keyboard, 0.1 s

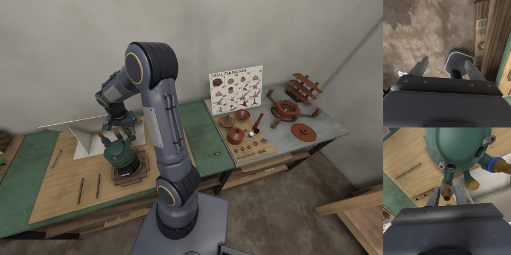R -311 569 421, -1 100 0, -100 -1 9, 36. L -544 469 -356, 1 100 1, -3 -1 100, 92. Base. Head -76 52. Camera 793, 0 78 62, 100 0 0

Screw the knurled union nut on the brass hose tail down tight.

R> e11 x36
